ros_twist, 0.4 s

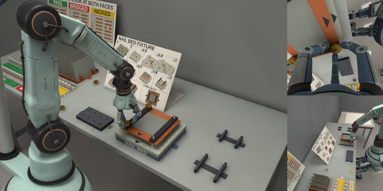R 264 -88 100, 0 -1 -100, -63 78 -1, 34, tips 0 -25 146, 22 13 147, -22 12 147. Base. Camera -411 -712 853, 65 51 -56, 60 -80 -4

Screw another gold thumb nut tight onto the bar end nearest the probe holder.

twist: {linear: {x: 0.000, y: 0.000, z: 0.000}, angular: {x: 0.00, y: 0.00, z: -0.02}}
gripper: {position: 0.023}
thumb: {thumb_x: 0.000, thumb_y: 0.017, thumb_z: 0.000}
index: {index_x: -0.015, index_y: -0.009, index_z: 0.000}
middle: {middle_x: 0.014, middle_y: -0.008, middle_z: 0.000}
cmd_vel: {linear: {x: 0.000, y: 0.000}, angular: {z: 0.000}}
